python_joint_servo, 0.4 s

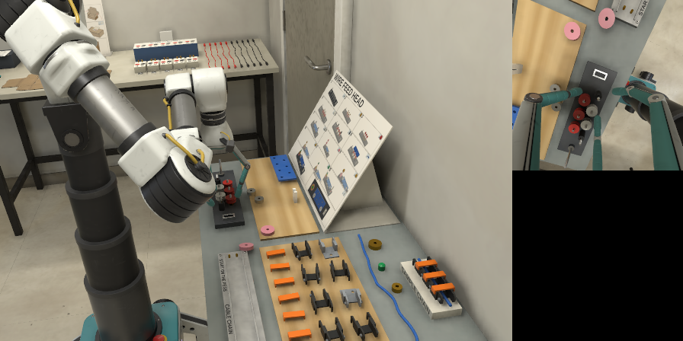R joints 38 32 -82 132 43 -101 -80, 315 -30 60, -1 0 -100, -99 16 1, 68, tips 0 -41 199, 34 20 199, -34 19 199. Torso joints 485. Camera 278 -1098 715, 11 87 -49, 99 -15 -5
arm.servo_j([0.657, 0.565, -1.429, 2.296, 0.748, -1.771, -1.394])
arm.gripper.move(0.068)
arm.move_thumb(0.000, -0.041, 0.199)
arm.move_index(0.034, 0.020, 0.199)
arm.move_middle(-0.034, 0.019, 0.199)
torso.move(0.485)

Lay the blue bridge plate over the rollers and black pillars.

arm.servo_j([0.742, 0.493, -1.408, 2.243, 0.859, -1.799, -1.239])
arm.gripper.move(0.121)
arm.move_thumb(0.000, -0.070, 0.199)
arm.move_index(0.059, 0.034, 0.199)
arm.move_middle(-0.059, 0.034, 0.199)
